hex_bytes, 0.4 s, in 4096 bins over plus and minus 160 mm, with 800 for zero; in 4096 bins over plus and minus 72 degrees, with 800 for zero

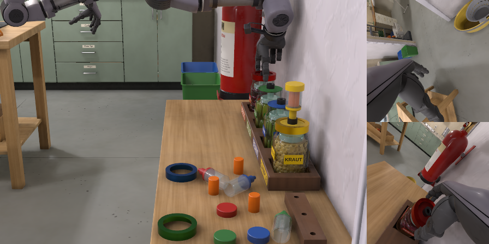R 240 365 1503, 0 100 0, 0 0 100, 80, tips 15 -1 124, 25 94 125, 5 94 125, -11 40 66, -27 38 59. L -429 327 2197, -65 73 19, -64 -39 -66, 96, tips 15 12 123, 26 -105 124, 5 -106 125, -16 -106 122, -40 -102 103. Base. Camera 507, 0 33 95, 100 0 0

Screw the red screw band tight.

7F78027FE8008008B57277FF8678007F87A4800800790800800800800800800800800800800800800800000800800800800800800800800800800800800800800800800800800
